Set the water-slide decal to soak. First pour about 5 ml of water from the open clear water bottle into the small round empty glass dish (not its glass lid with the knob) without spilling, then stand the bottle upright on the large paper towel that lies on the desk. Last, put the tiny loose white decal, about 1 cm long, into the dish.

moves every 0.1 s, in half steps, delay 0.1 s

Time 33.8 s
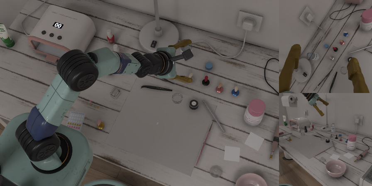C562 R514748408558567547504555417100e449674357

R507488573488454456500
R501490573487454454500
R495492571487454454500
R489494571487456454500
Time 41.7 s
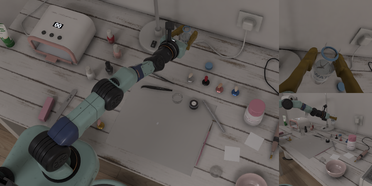C562 R517774454551536578583500445036e455735373

R482506491504504513500
R478506484506508519500
R477506476507510521500
R480508462504516524500
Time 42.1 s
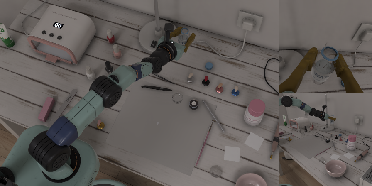C562 R514775452551538577581508442036e454729373

R482512449500522525500
R484516442496524527500
R484518442494524527500
R484522442492522528500
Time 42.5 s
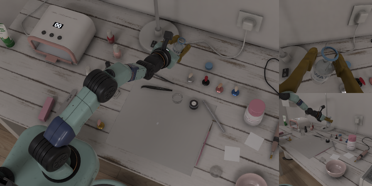C562 R511778442554547570570522432036e452718371

R483522447490522528500
R482524449489520531500
R481526454489520531500
R484526457491520530500
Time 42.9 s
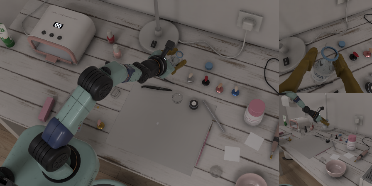C562 R507782431553562559553530421036e451711369

R485524461491518530500
R486524463489518531500
R484524463489518531500
R483522466490520528500
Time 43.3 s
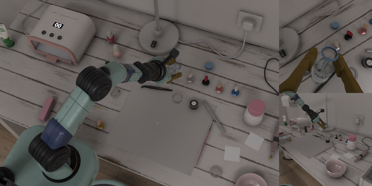C562 R504788423545576547534534412036e451709367

R483522466490520528500
R483522468491520530500
R482522470491520530500
R483522472491518530500
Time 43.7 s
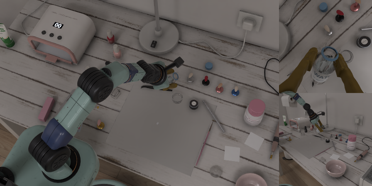C562 R500793416533587536514533407036e452709367

R484522476493516530500
R483518480494514527500
R484516484495512525500
R488516489497508522500
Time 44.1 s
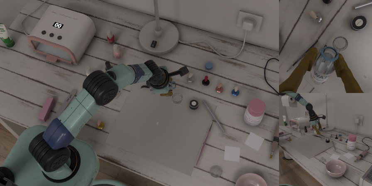C562 R496797411518594527496529404036e455713366

R491514492500506519500
R492512494501504516500
R492512496500504515500
R493512498500502515500
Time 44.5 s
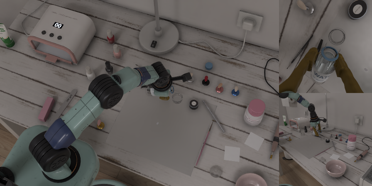C562 R494800409505596526487526404036e457717366

R494510500502502514500
R494508502506500513500
R496506501505500509500
hold
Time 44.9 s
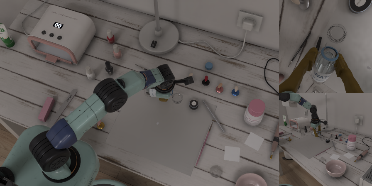C562 R493803409496596527483526405036e460722365

R498502501501500502500
hold
hold
hold
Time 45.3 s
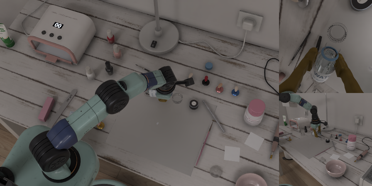C562 R493803409494596528483527405036e460723365

hold
hold
hold
hold
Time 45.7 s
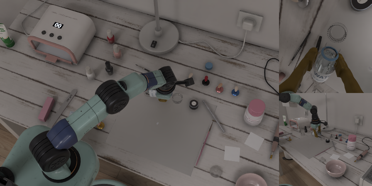C562 R493803409494596528483527405036e460723365

R502500499501500502500
hold
R503502501501500504500
R501504504502500506500
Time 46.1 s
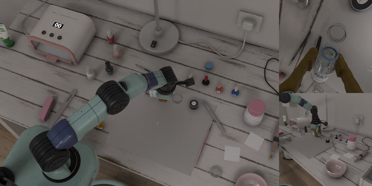C562 R493803409493596529483527405036e460724365

R501504504502500508500
R501504504503500510500
R501504502503500510500
R500504500502500508500
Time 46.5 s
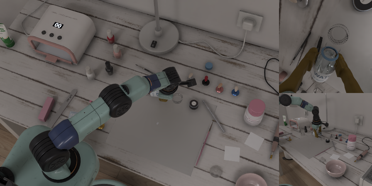C562 R493804409488595530482527406036e462729364

R500504500502500506500
R500502500502500506500
hold
hold
